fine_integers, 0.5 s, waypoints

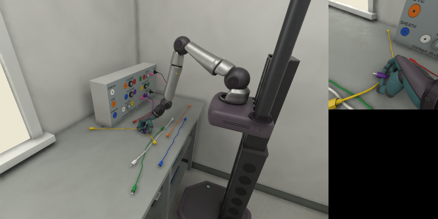R 524 103 837, -7 43 -90, 99 17 0, 7, tips 18 27 104, 19 54 108, 6 44 74, -10 40 66, -21 39 60. Base. Camera 74 862 1455, 34 -82 -45, -92 -40 4
52364,10293,83666,-17853,-21118,-4150,728,1794,2675,10446,1881,5410,10842,639,4396,7381,-972,4041,6637,-2110,3876,5971,0,0,0

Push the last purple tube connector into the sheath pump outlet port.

52311,10415,83307,-17847,-21120,-4166,0,2148,5893,8852,2510,2797,8534,644,4407,6813,-965,4033,6073,-2011,3929,5568,-4,-1,0
